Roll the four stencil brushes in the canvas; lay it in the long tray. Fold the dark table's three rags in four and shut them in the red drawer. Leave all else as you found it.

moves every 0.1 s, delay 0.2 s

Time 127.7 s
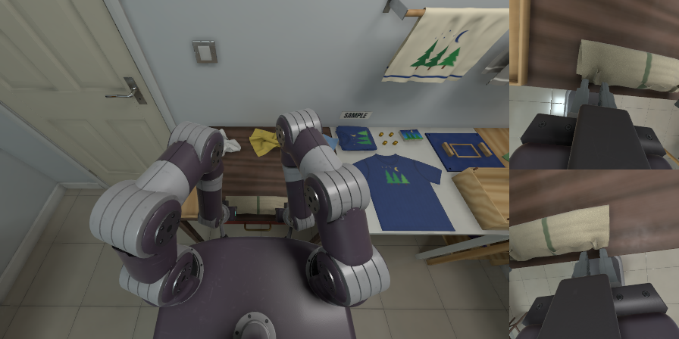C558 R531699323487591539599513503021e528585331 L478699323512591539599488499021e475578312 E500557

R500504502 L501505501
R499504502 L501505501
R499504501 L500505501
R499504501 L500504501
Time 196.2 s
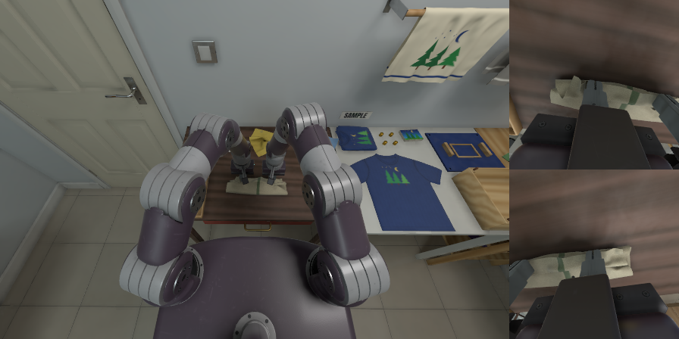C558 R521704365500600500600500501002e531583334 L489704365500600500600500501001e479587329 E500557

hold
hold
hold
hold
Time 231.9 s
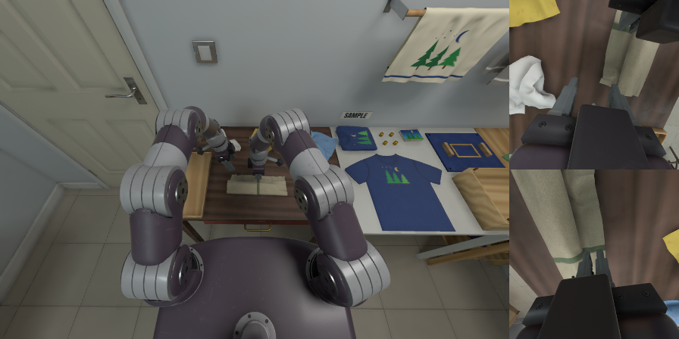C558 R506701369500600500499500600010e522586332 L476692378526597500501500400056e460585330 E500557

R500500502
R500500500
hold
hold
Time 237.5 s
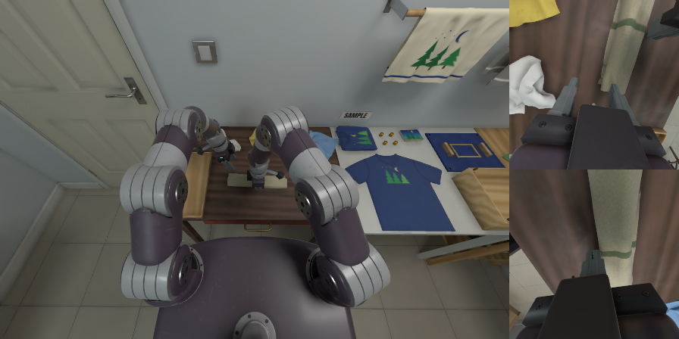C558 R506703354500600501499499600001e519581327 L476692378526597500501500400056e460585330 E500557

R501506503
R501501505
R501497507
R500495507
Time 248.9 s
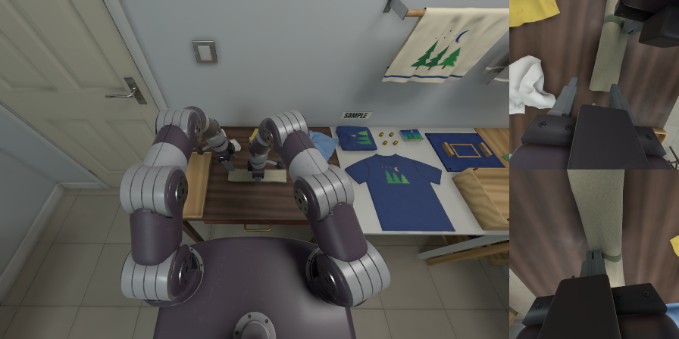C558 R506703366500600500499500600004e522587331 L476692378525597500501500400056e460585330 E500557

R518477500 L508499495500500505500
R526477501500500500508 L513499494500500506503
R536478503 L519500493500500507500
R543479504500500500507 L523501493500500508503
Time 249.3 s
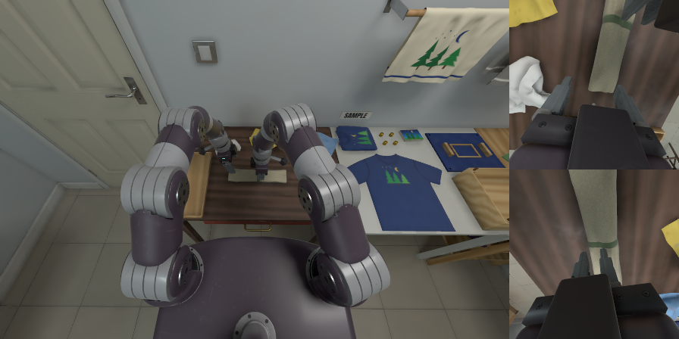C558 R510696367500600501499499600022e525580330 L478692377521598500501500400076e463584330 E500557

R548480504 L526501492500500509500
R551481505499500500505 L527501492500500509500
R551482506 L526503492500500508500
R550484507500500499500 L524504494501500506500
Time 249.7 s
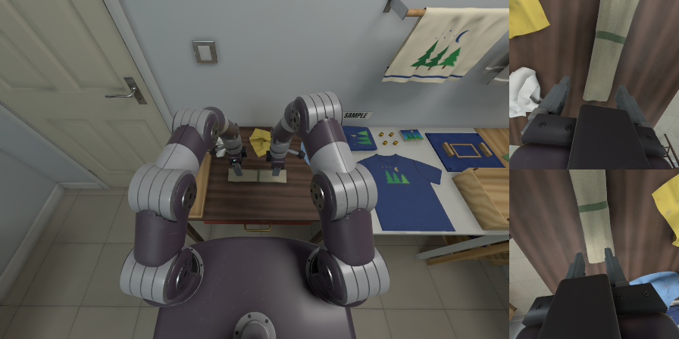C558 R527687369499600501499499600037e537572330 L487692374509600500501500400082e472583329 E500557

R548487509 L522506495
R547489511 L520508495500500501503
R544492511 L518508496
R541493511 L517508497
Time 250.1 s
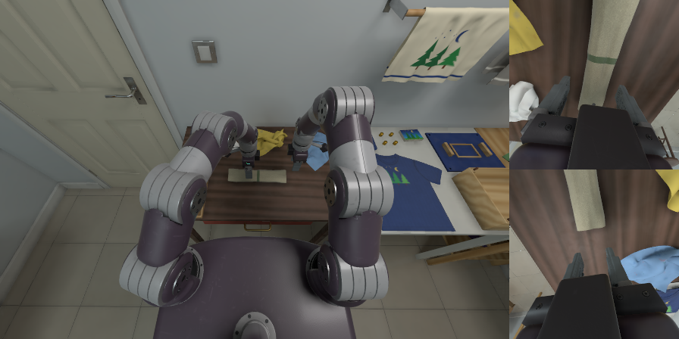C558 R547681373499600500499500600042e550568330 L497694372500600500501500400082e481585327 E500557

R531495508 L513506498
R520496505 L508503498
R509497502 L503501498
R503498500 L500500499
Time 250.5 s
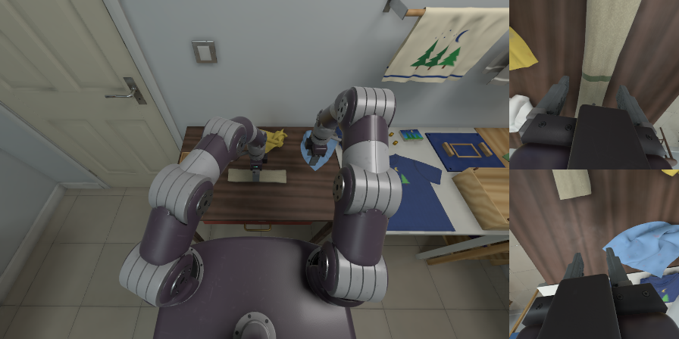C558 R564678378499600500499500600042e559569330 L504698372500600500501500400085e485590327 E500557

hold
hold
hold
hold
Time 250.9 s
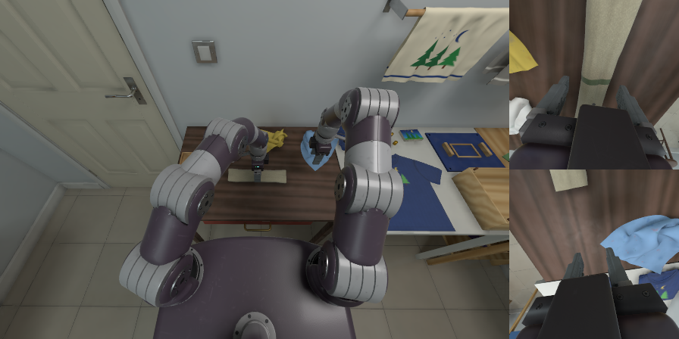C558 R567678379500600500499500600042e561570330 L505698372500600500501500400085e486590327 E500557

R498499499
R497499499 L498499499
hold
hold
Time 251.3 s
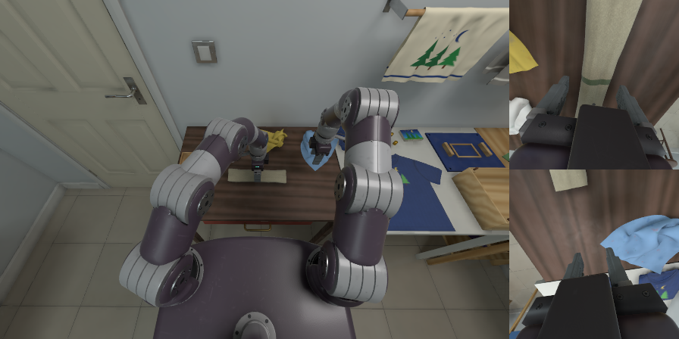C558 R566678379500600500499500600042e561570330 L505698372500600500501500400085e486590327 E500557

hold
L499502499500500500497
L499505498500500500494
L500508498
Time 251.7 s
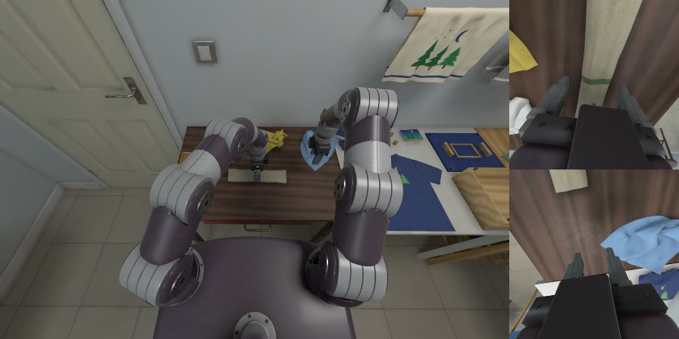C558 R566678379500600500499500600042e560570330 L504698372500600500501500400085e486590327 E500557

L500511498500500500495
L500512498
L499512497500500500493
L500510498
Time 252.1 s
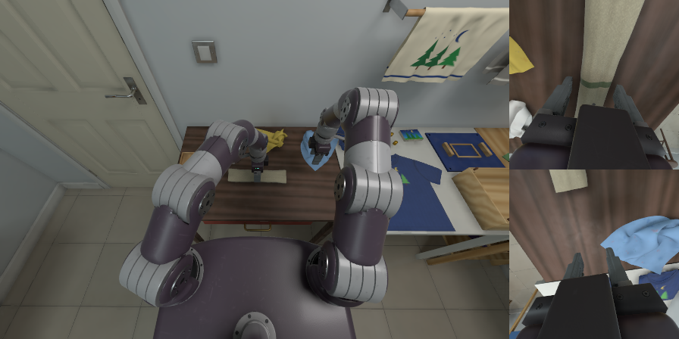C558 R566678379500600500499500600042e560570330 L504702371500600500501500400074e486593328 E500557

L500509498
L500505499
L499503499
L499501499
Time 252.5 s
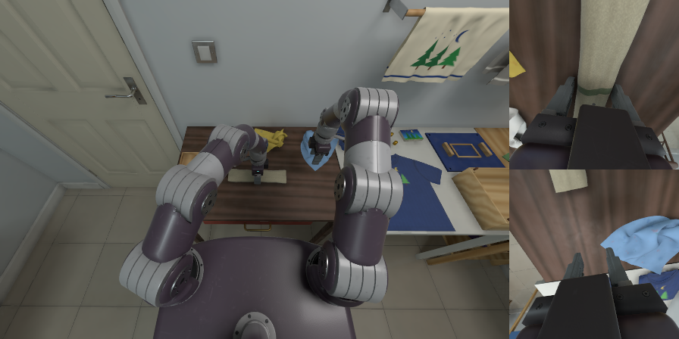C558 R566678379500600500499500600042e560570330 L505707371500600499501499400067e487597328 E500557

hold
hold
hold
hold
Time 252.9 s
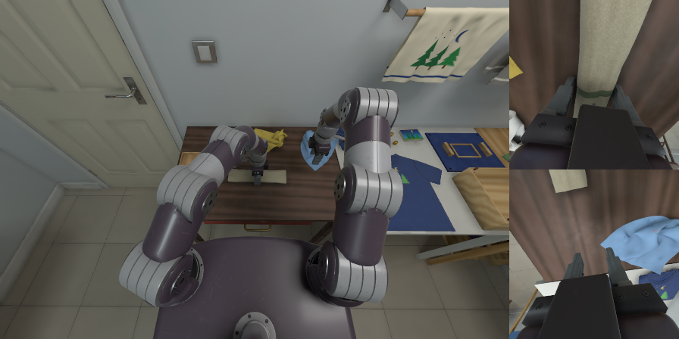C558 R566678379500600500499500600042e560570330 L505708371500600500501500400067e487598329 E500557

hold
L499499500500500500497
hold
L499499499500500500497
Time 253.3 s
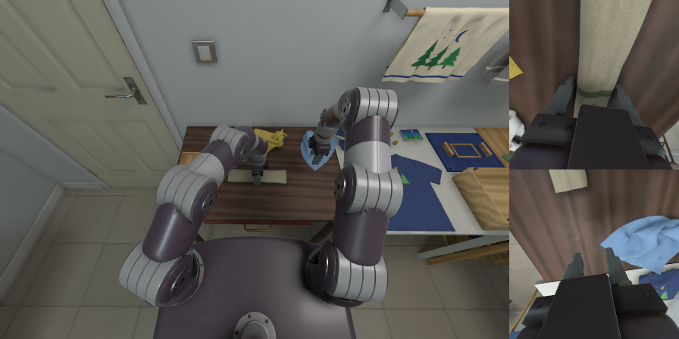C558 R566678379500600500499500600042e560570330 L505708371500600500501500400067e487598329 E500557

hold
L499499499501500500497
hold
L500499499500500500497
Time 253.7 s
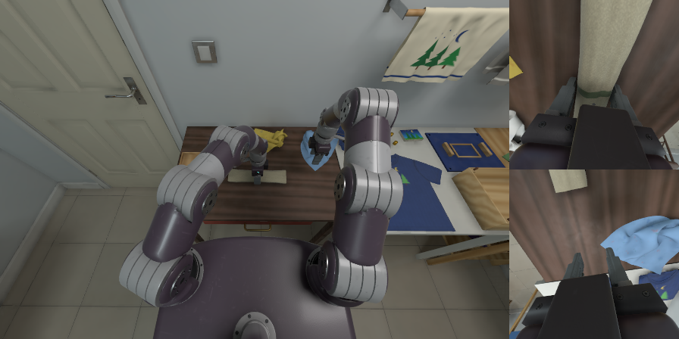C558 R566678379500600500499500600042e560570330 L504708371500600499501499400061e487598329 E500557

hold
L499499499500500500497
hold
L499499499500500500497
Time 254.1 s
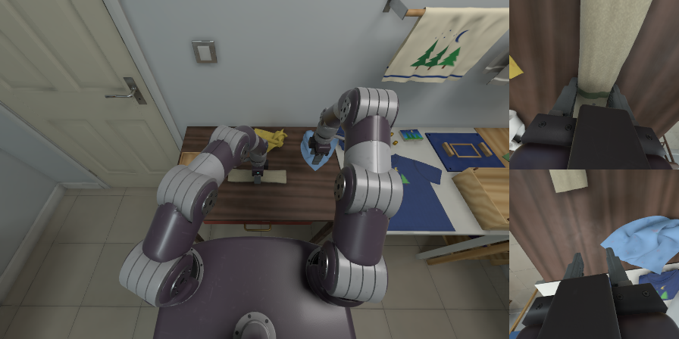C558 R566678379500600500499500600042e560570330 L505708371500600500501500400055e487598329 E500557

hold
hold
L499500499500500500497
hold
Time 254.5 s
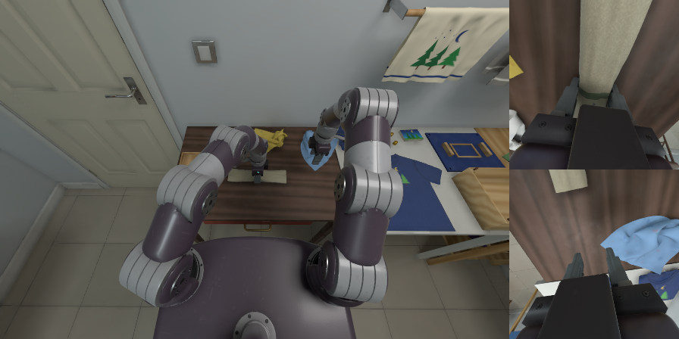C558 R566678379500600500499500600042e560570330 L505708371499600500501500400051e487598329 E500557

hold
hold
hold
hold
hold
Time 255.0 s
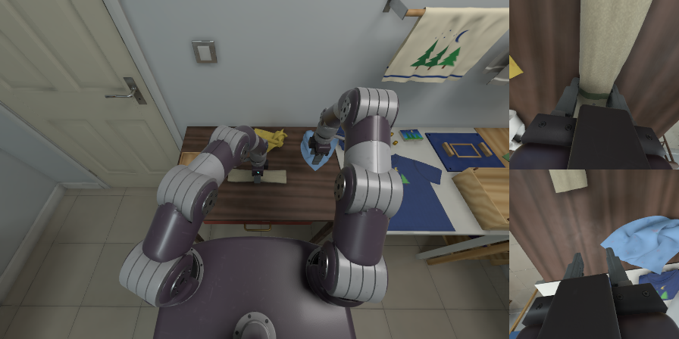C558 R566678379500600500499500600042e560570331 L504708371499600500501500400051e487598329 E500557

hold
hold
hold
hold
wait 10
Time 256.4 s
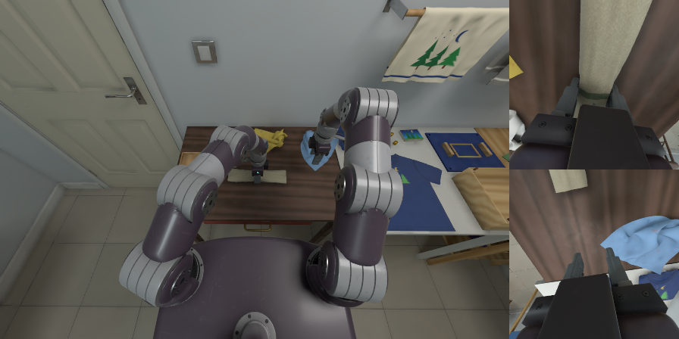C558 R566678379500600500499500600042e560570330 L504708371499600500501500400051e487598329 E500557

hold
hold
hold
hold
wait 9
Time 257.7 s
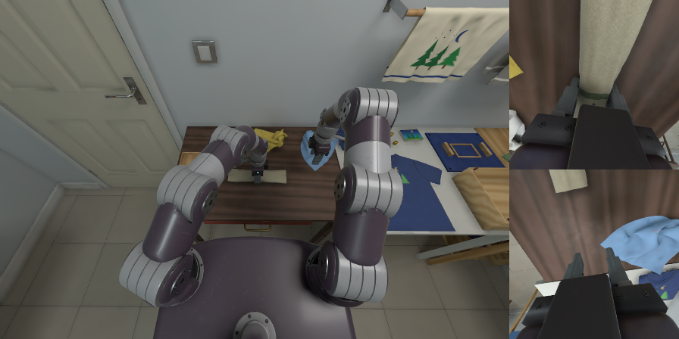C558 R566678379500600500499500600042e560570330 L504708371499600500501500400051e487598329 E500557

hold
hold
hold
hold
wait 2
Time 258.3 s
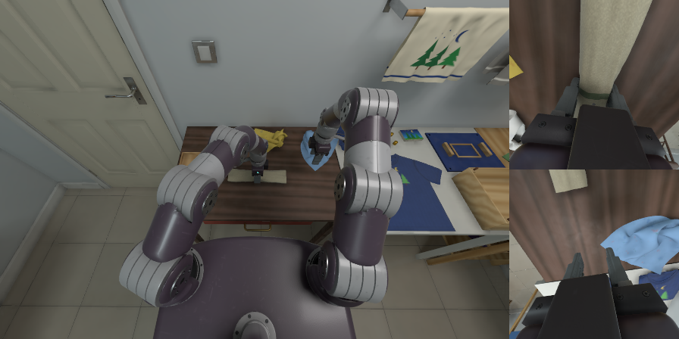C558 R566678379500600500499500600042e560570330 L504708371499600500501500400051e487598329 E500557

hold
hold
hold
hold
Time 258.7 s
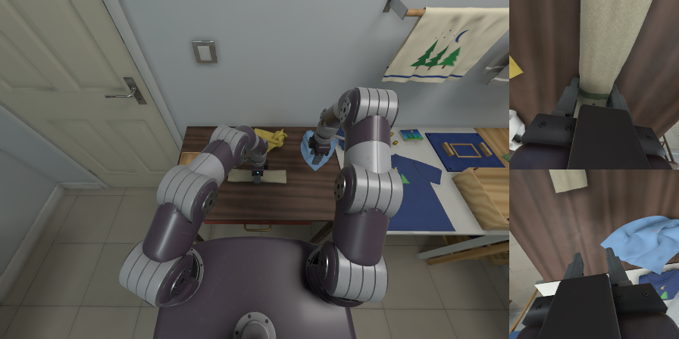C558 R566678379500600500499500600042e560570330 L504708371499600500501500400051e487598329 E500557

hold
hold
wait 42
L499497499
L499494499
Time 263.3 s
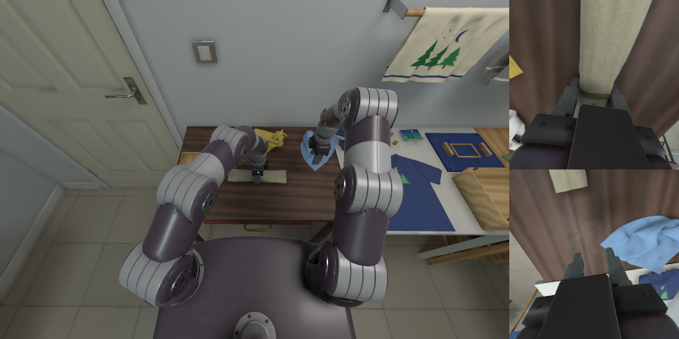C558 R566678379500600500499500600042e560570331 L504708371499600500501500400051e487598329 E500557

L499490499500500499497
L498486499
L497483500500500500497
L495482499500499500500
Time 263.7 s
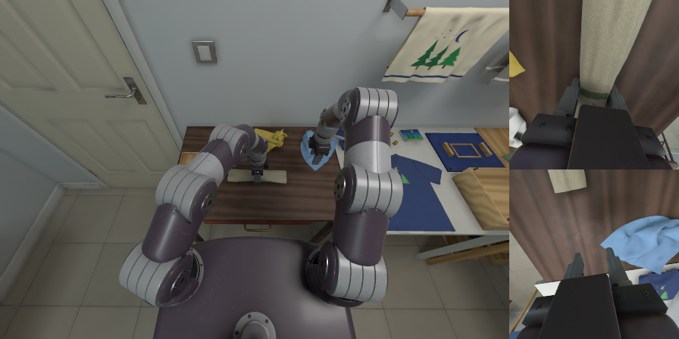C558 R566678379500600500499500600042e560570330 L504706371499600500501500400049e487596328 E500557

L491483499500496500497
L486484498500492500500
L480486498500489500497
L480490497500490500500
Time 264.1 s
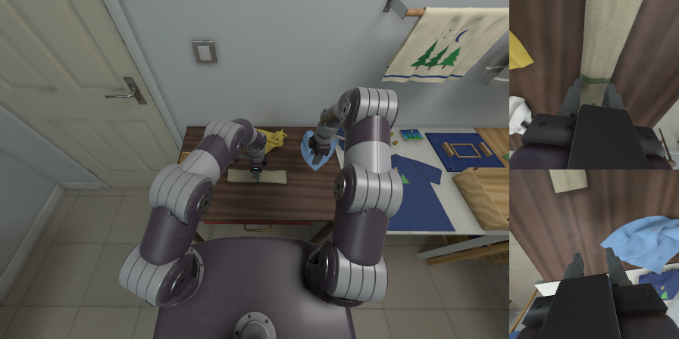C558 R566678379500600500499500600042e560570330 L502699371500600500503500400041e485589327 E500557

L488495498500495500497
hold
L500499499500500501497
hold
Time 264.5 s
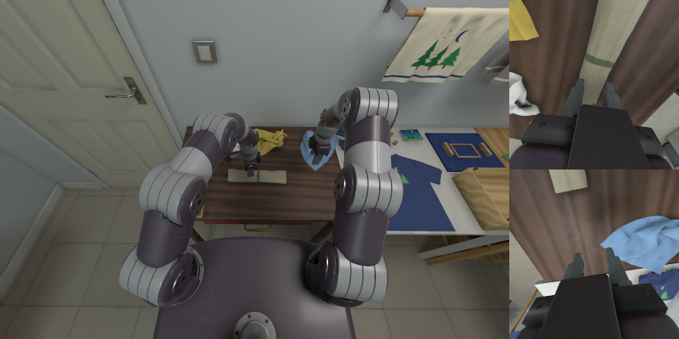C558 R566678379500600500499500600042e561570331 L496695370500600500515500401035e481584327 E500557

L500499499500500500497
hold
L499499499500500500497
hold
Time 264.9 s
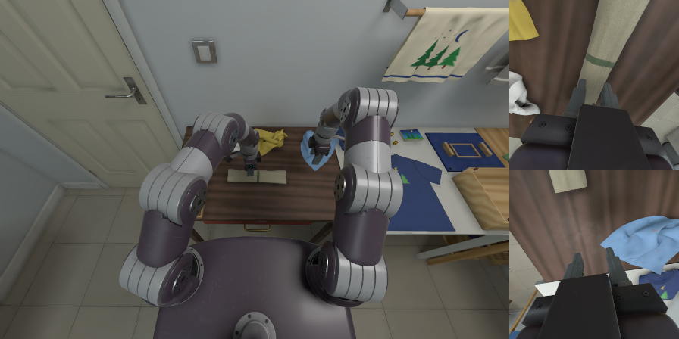C558 R566678379500600500499500600042e560570330 L496695370499600500516500401029e481584327 E500557

L499499499500500500497
hold
L499499499500500500497
hold
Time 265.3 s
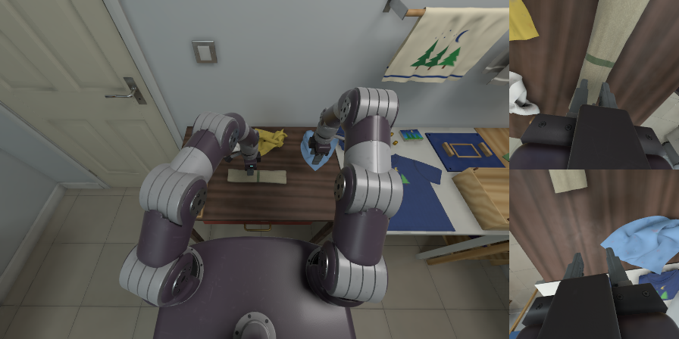C558 R566678379500600500499500600042e560570330 L496695370500600500516500401023e481584327 E500557

L500499499500500500497
hold
L500499499500500500497
hold
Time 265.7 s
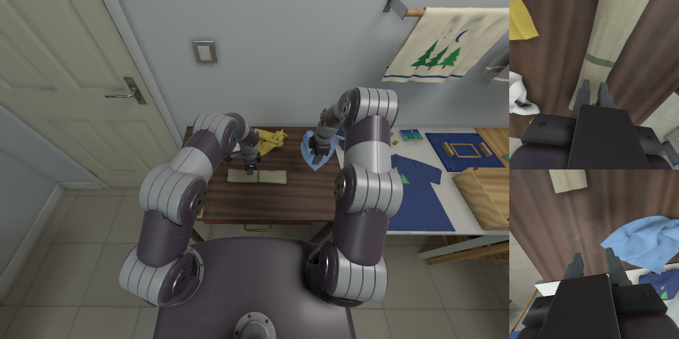C558 R566678379500600500499500600042e560570330 L496695370499600500516500401017e481584327 E500557

L499499499500500500497
hold
L499499499501500500497
hold
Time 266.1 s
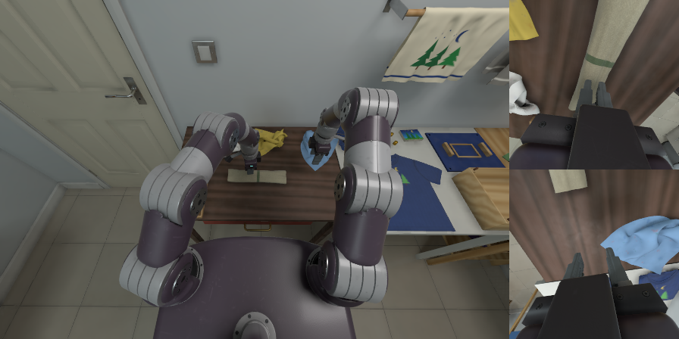C558 R566678379500600500499500600042e560570330 L496695370499600500516500401011e481585327 E500557

L499499499500500500497
hold
L499500499500500500508
L501500499500501500500
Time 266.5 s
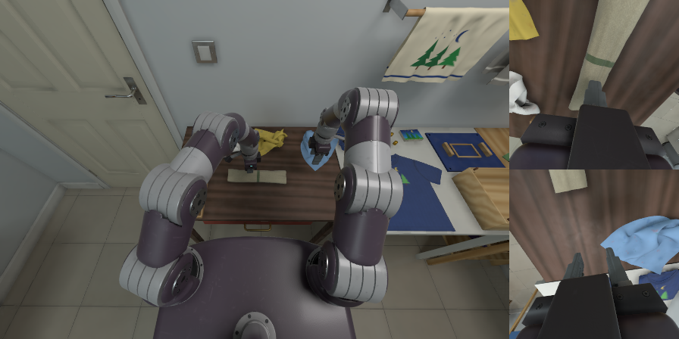C558 R566678379500600500499500600042e560570330 L496695370499600500516500401000e481584327 E500557

L503500499500502500538
L506501499500504499500
L510503499500506499540
L512504500500507500500
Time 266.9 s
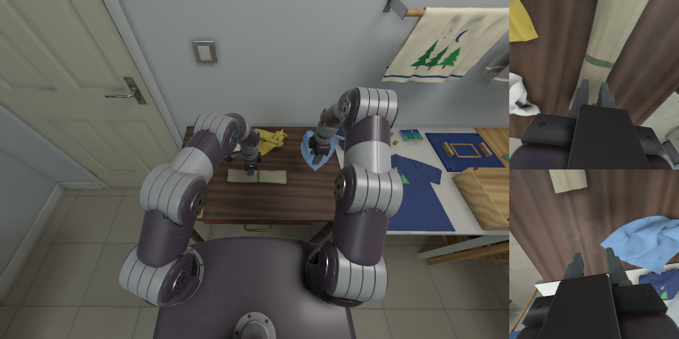C558 R566678379500600500499500600042e560570330 L497695370499600500514500401036e482585327 E500557

L512505500500507500507
L510508499500506500500
L508510499501504499500
L505512499
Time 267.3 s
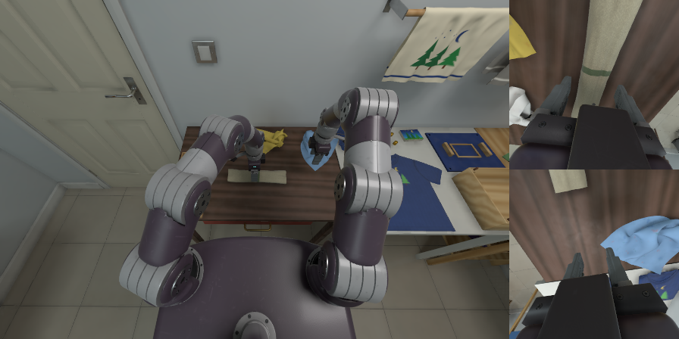C558 R566678379500600500499500600042e560570330 L501697370499600499505499400078e484588327 E500557

L503512500500501500493
L502512499
L501511499501500500493
L500509499501500499500
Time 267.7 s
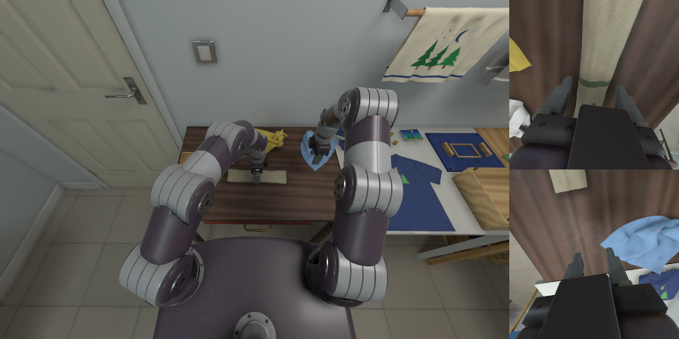C558 R566678379500600500499500600042e560570331 L504702370500600500501500400071e486592328 E500557

L499507499
L499505499
L499503499
L499501499
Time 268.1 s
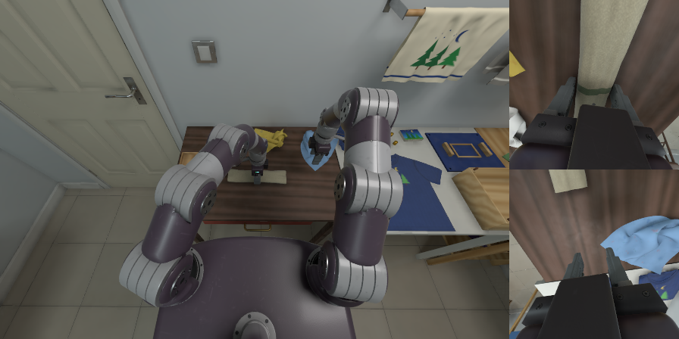C558 R566678379500600500499500600042e560570330 L504706370500600500501500400064e487596328 E500557

L499500499
hold
hold
L500499499500500500494
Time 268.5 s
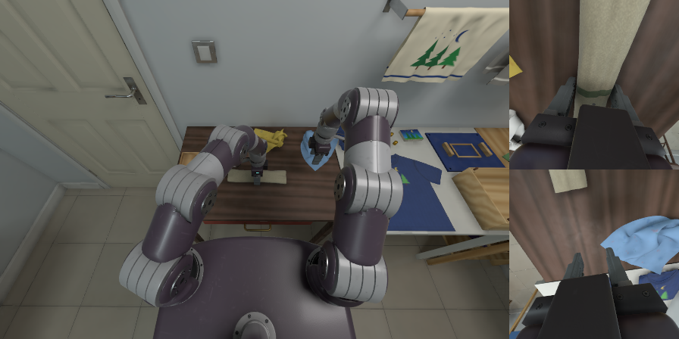C558 R566678379500600500499500600042e560570330 L504708370500600500501500400064e487597328 E500557

hold
L499499499500500500497
hold
hold
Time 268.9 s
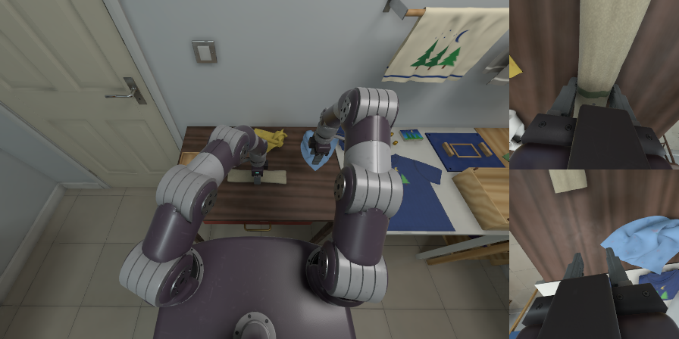C558 R566678379500600500499500600042e560570330 L504708370500600500501500400058e487597328 E500557

hold
L500499499500500500494
hold
hold
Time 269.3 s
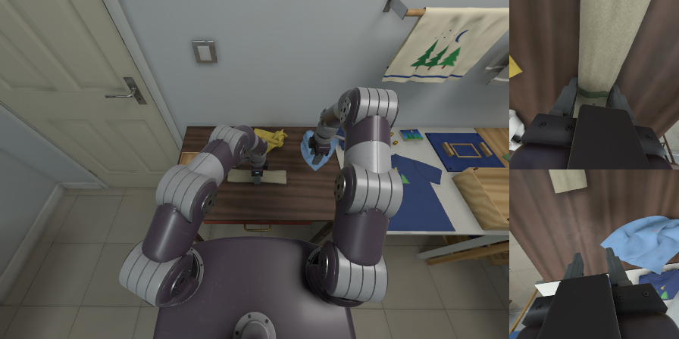C558 R566678379500600500499500600042e560570330 L504708370500600500501500400055e487597328 E500557

L499500499500500500497
L499500499500500500494
hold
hold
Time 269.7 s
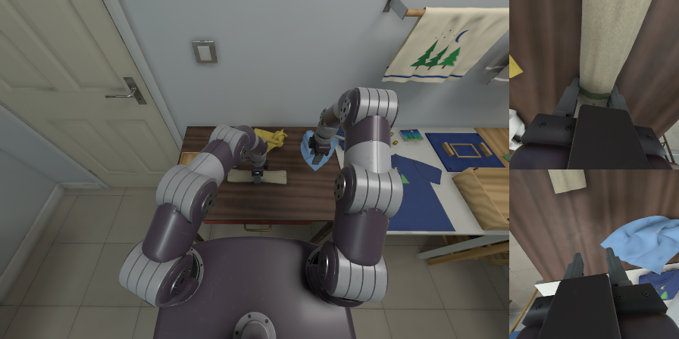C558 R566678379500600500499500600042e560570330 L505707370500600500501500400049e487597328 E500557

hold
hold
hold
L499499499500500500503
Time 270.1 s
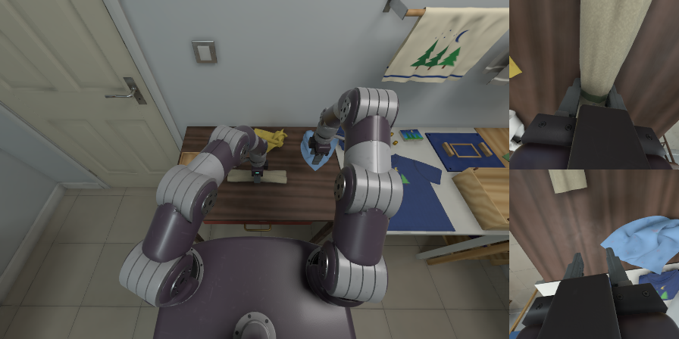C558 R566678379500600500499500600042e560570330 L504708370500600500501500400044e487597328 E500557

hold
hold
L500499499500500500497
hold
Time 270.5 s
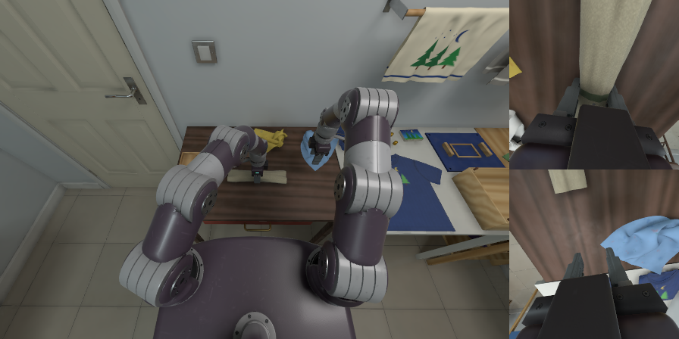C558 R566678379500600500499500600042e560570330 L504708370500600500501500400047e487597328 E500557

L499499499500500500496
hold
L499499499500500500503
hold
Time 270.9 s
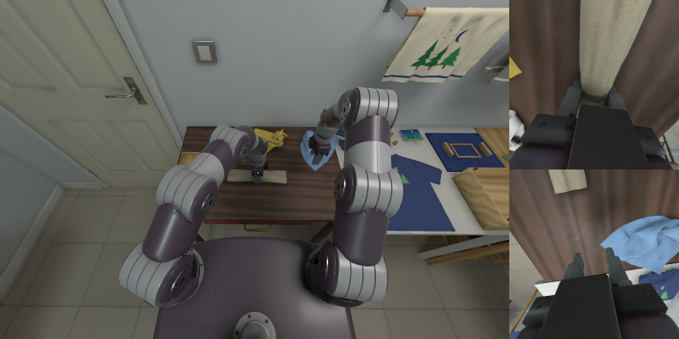C558 R566678379500600500499500600042e560570330 L504708370500600500501500400044e487597328 E500557

hold
hold
hold
L499499499500500500497
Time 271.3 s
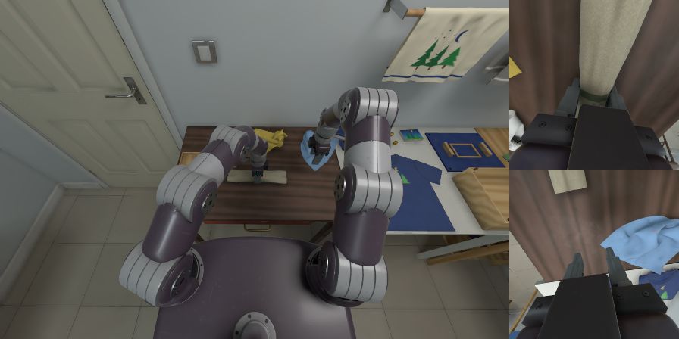C558 R566678379500600500499500600042e560570330 L504708370500600500501500400047e487597328 E500557

hold
L499499499500500500497
hold
L500499499501500499497
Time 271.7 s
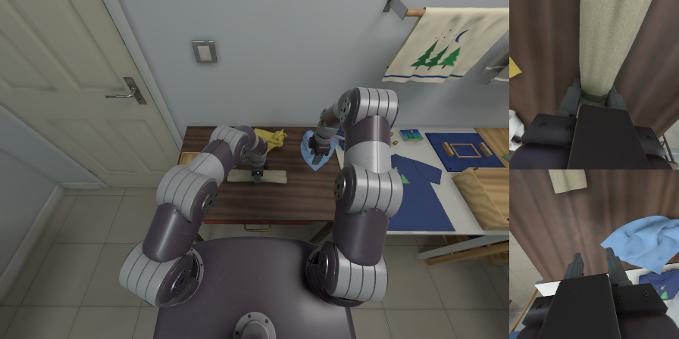C558 R566678379500600500499500600042e560570330 L504708370500600499501499400041e487597328 E500557

hold
L499500499500500500500
L499500499500500500497
hold
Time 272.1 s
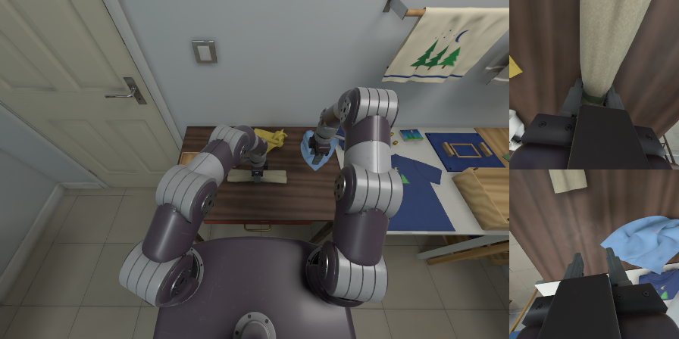C558 R566678379500600500499500600042e560570330 L505708370500600500501500400039e487597328 E500557

hold
hold
hold
hold
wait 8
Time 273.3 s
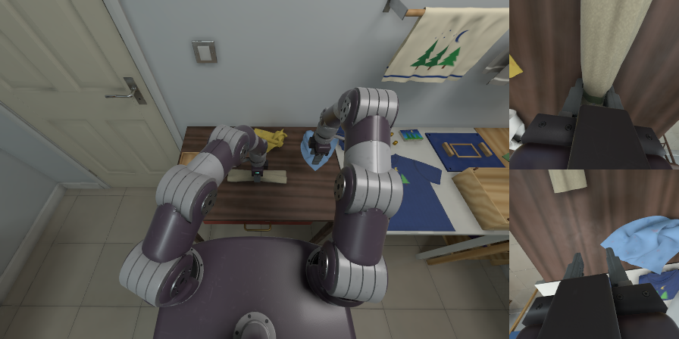C558 R566678379500600500499500600042e560570331 L504707370500600500501500400038e487597328 E500557

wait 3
L499499499
hold
L499498499
L499498499500500500497
L499497499
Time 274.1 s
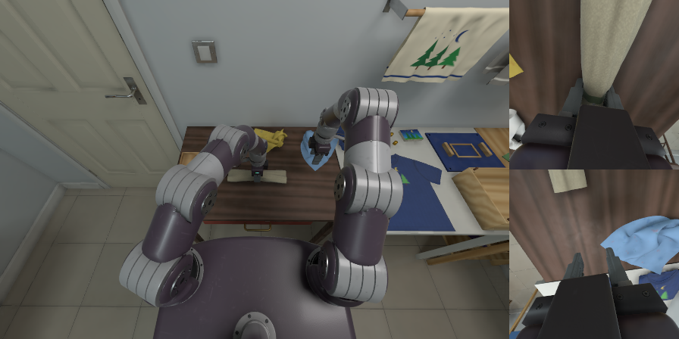C558 R566678379500600500499500600042e560570331 L504707370500600500501500400037e487597328 E500557

hold
L500497499
L500497499
L499496499
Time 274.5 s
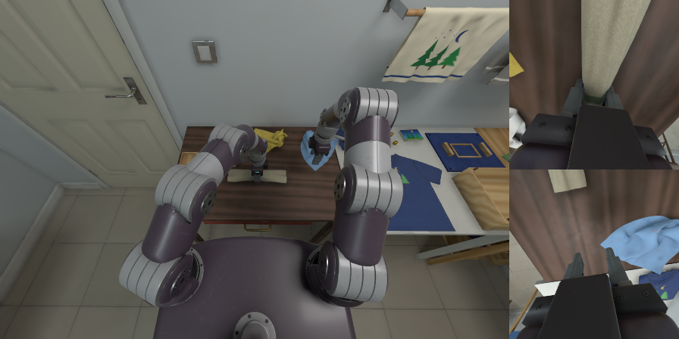C558 R566678379500600500499500600042e560570330 L504707370500600500501500400036e487596328 E500557

L499496499500500500497
hold
L500497499
L499496499
